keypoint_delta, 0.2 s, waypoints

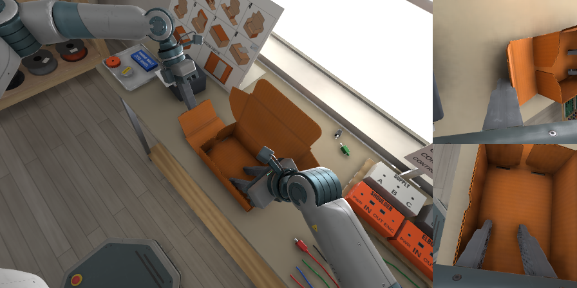R 125 582 203, -32 87 38, 76 0 64, 44. L -17 557 398, 35 84 -42, 54 -55 -64, 0. Base. Camera 601, 8 88 46, 100 -9 0

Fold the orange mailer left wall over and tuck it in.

R499511500497501495504501500 L514511485493508507487510514 B500500501
